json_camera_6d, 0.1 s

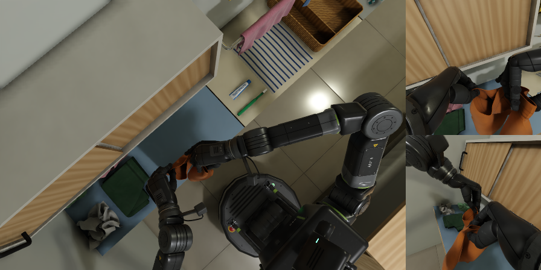R -15 107 842, -36 45 82, -93 -12 -34, 0, tips 13 29 122, 21 41 122, 4 42 123, -12 44 120, -28 88 110. L -103 109 842, 13 -39 91, 65 73 22, 0, tips 20 -45 124, 20 -55 127, 5 -41 122, -12 -47 122, -28 -49 110. Base. Camera 1179, 0 -12 -99
{"right": {"position": [-0.015, 0.107, 0.842], "rotation": [0.053, 0.886, -0.460, -0.933, -0.120, -0.339], "gripper": 0.000, "thumb": [0.013, 0.029, 0.122], "index": [0.021, 0.041, 0.122], "middle": [0.004, 0.042, 0.123], "ring": [-0.012, 0.044, 0.120], "little": [-0.028, 0.088, 0.110]}, "left": {"position": [-0.103, 0.109, 0.842], "rotation": [0.750, -0.561, -0.349, 0.649, 0.728, 0.223], "gripper": 0.000, "thumb": [0.020, -0.045, 0.124], "index": [0.020, -0.055, 0.127], "middle": [0.005, -0.041, 0.122], "ring": [-0.012, -0.047, 0.122], "little": [-0.028, -0.049, 0.110]}, "base": [0.000, 0.000, 0.000]}

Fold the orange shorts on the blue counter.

{"right": {"position": [-0.015, 0.107, 0.842], "rotation": [0.053, 0.886, -0.460, -0.933, -0.120, -0.339], "gripper": 0.000, "thumb": [0.017, 0.045, 0.118], "index": [0.019, 0.032, 0.117], "middle": [0.005, 0.039, 0.120], "ring": [-0.012, 0.044, 0.120], "little": [-0.028, 0.089, 0.110]}, "left": {"position": [-0.103, 0.109, 0.842], "rotation": [0.750, -0.561, -0.350, 0.649, 0.728, 0.224], "gripper": 0.000, "thumb": [0.019, -0.073, 0.109], "index": [0.019, -0.032, 0.117], "middle": [0.005, -0.038, 0.121], "ring": [-0.012, -0.047, 0.122], "little": [-0.028, -0.049, 0.110]}, "base": [0.000, 0.000, 0.000]}
